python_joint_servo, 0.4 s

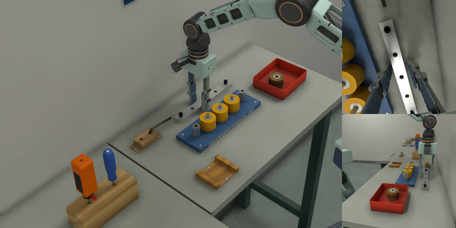R joints -36 55 -10 70 10 55 95, 563 315 25, 0 0 -100, 94 34 0, 40. Torso joints 384. Base. Camera -704 1002 1199, 69 -32 -65, -45 -89 -4
arm.servo_j([-0.633, 0.963, -0.174, 1.228, 0.174, 0.966, 1.661])
arm.gripper.move(0.040)
torso.move(0.384)
base.move(0.000, 0.000, 0.000)

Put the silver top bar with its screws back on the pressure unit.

arm.servo_j([-0.633, 0.966, -0.174, 1.228, 0.174, 0.963, 1.660])
arm.gripper.move(0.000)
